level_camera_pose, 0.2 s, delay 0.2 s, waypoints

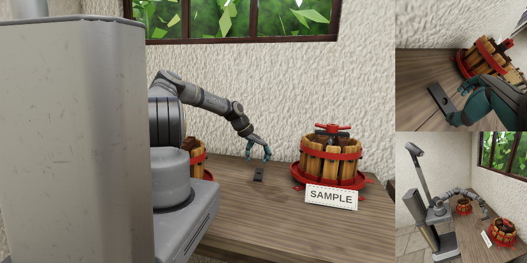R 232 370 977, -3 100 2, 99 4 -11, 46, tips 12 10 104, 20 69 105, 6 69 105. Base. Camera 444, 0 26 97, 100 0 0
R558593494497600502599504489046t500500500i500500500m500500500 B500500500

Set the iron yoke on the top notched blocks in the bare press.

R562600495499600500596501472046m499500500
